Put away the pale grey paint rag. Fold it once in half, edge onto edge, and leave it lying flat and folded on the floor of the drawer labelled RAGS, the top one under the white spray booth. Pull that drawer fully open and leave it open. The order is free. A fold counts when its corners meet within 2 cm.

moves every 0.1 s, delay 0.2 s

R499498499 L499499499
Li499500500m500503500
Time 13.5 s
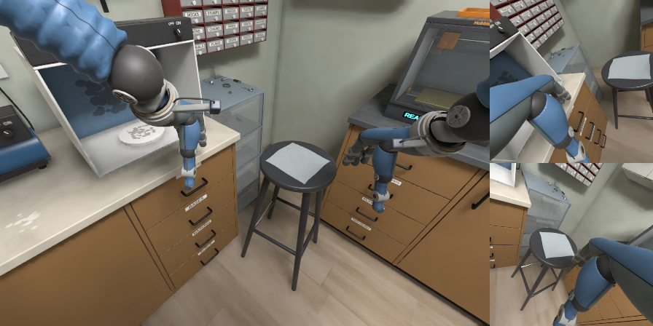C540 R589612360500600500497500600154t526483696i537667699m507668700r478668694e596449277 L467598367500600500503500400154t527517696i537333698m507332700r478331694e406454282

Li497500500m500531498r500517502
Li493500499m501569477r500566490
Li492500499m503585440r502593454
Li493500499m503560433r504578417
Lm503525454r504535428
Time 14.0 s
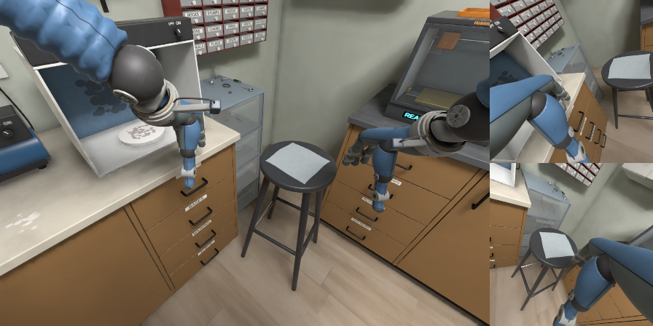C540 R589612360500600500497500600154t526483696i537667699m507668700r478668694e596449277 L467598367500600500503500400131t527517696i532334698m508388686r478380690e406454282

Lm501506482
Lm500502490r500499489
Lm500500493
hold
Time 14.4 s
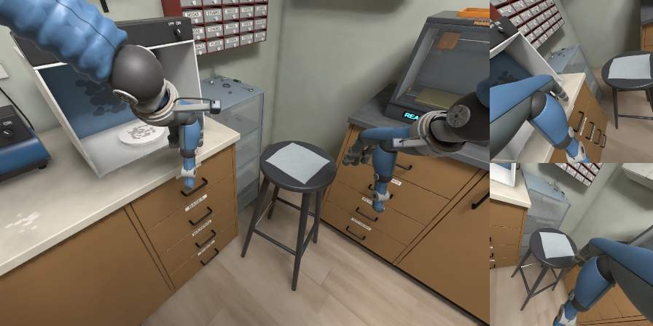C540 R589612360500600500497500600154t526483696i537667699m507668700r478668694e596449277 L467598367500600500503500400110t527518696i527334697m511430626r482436609e406454282

Ri499500500m500494500r500499500
Ri496500500m500463495r500476502
Ri492500499m501420467r500432487
Ri491500499m503419438r503403443
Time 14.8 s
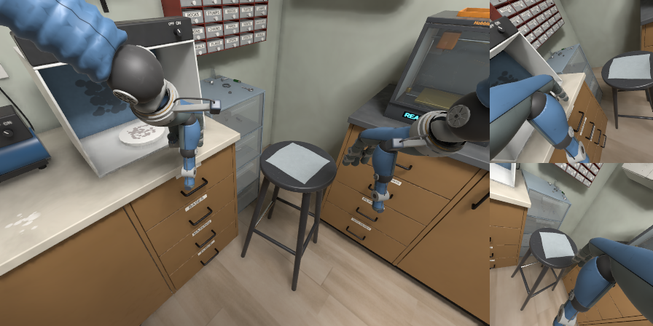C540 R589612360500600500497500600154t526483696i536667698m507663700r478667694e596449277 L467598367500600500503500400110t527518696i527334697m511430620r482435607e406454282

Rm504450434r504428418
Rm502482461r503471432
Rr501499473
Rm500498491r500500491
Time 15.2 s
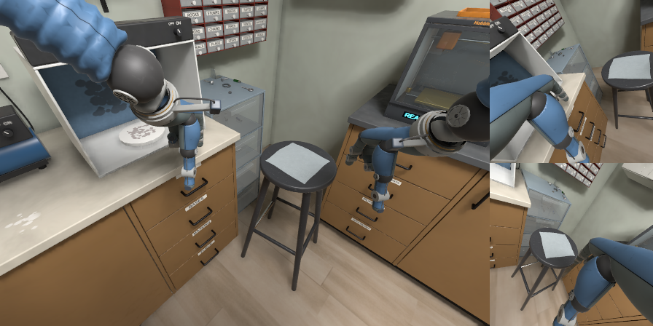C540 R589612360500600500497500600112t526482696i527667697m510574632r481564625e596449277 L467598367500600500503500400110t527518696i527334697m511430620r482435607e406454282

hold
Rt500501500i500496501
R493500499502498501500t500509502i500484502
R483502499504496502500t500514502i500482502
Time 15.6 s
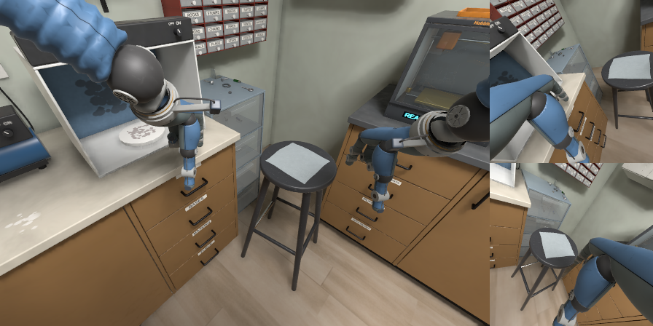C540 R589612360500600500497500600111t527482696i527667698m510571620r481564607e596449277 L467598367500600500503500400110t527518696i527334697m511430620r482435607e406454282

R469506500507492504500t500514502i500485501
R457510501510489506500t500508500i500488500
R448512502512487508500i500488500
R444514504513486509500t500500498i500489500
